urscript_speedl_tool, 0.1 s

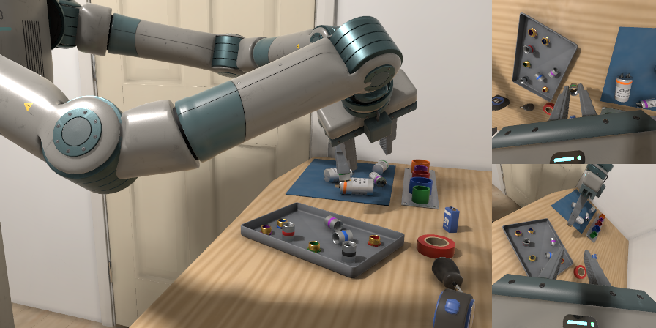R 202 192 766, 25 64 73, 91 -42 6, 50. L 203 271 959, 11 96 -24, 12 23 97, 22. Camera 376, 0 27 96, 100 0 0

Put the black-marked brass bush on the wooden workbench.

speedl(in_tool([0.000, 0.000, 0.000, 0.00, 0.00, 0.00]), a=5) # right
rq_move(155) # right
speedl(in_tool([0.016, 0.064, 0.107, -0.40, 0.26, 0.00]), a=5) # left
rq_move(231) # left
